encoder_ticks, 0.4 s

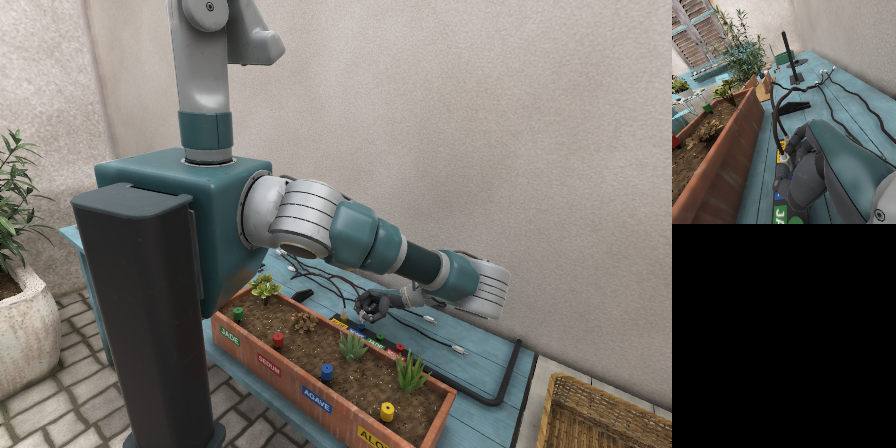R joints 45 58 -80 73 145 -71 -52, 383 -202 71, -67 49 -56, 59 81 0, 2, tips 18 34 106, 18 58 108, 6 45 62, -10 43 55, -22 42 51. Torso joints 790. Base. Camera -374 -347 690, 88 27 -40, 32 -95 6
2559,2711,1136,2880,3694,1245,1461,2,18,34,106,18,58,108,6,45,62,-10,43,55,-22,42,51,790,0,0,2048

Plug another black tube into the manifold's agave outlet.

2507,2702,1191,2855,3723,1223,1377,0,18,43,102,20,50,104,6,45,62,-10,43,55,-22,42,50,791,0,0,2048
